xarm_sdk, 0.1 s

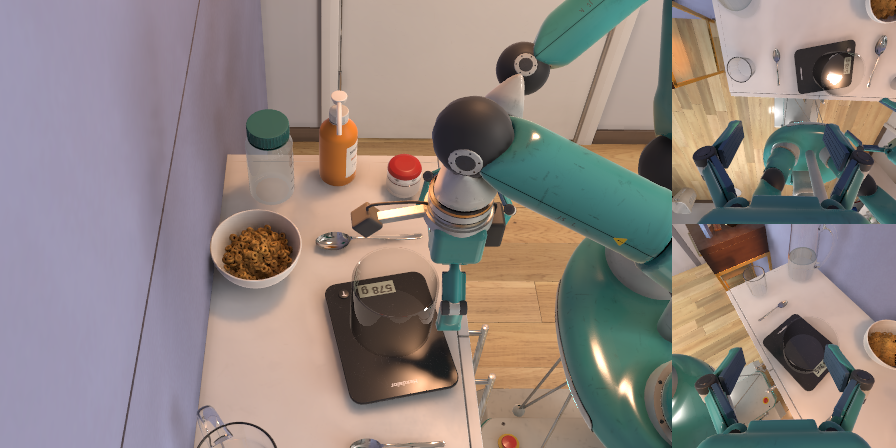R 431 -30 242, 38 66 -65, 87 -50 -1, 95. L 479 163 369, 0 0 -100, 0 -100 0, 96. Camera 609 687 1114, -1 -64 -77, -100 0 1
right.set_servo_cartesian([430.6, -30.2, 241.9, -179.5, -49.8, 59.6])
right.set_gripper_position(845)
left.set_servo_cartesian([478.9, 163.2, 369.5, 179.9, 0.1, 0.0])
left.set_gripper_position(850)

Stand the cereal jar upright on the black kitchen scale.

finish()
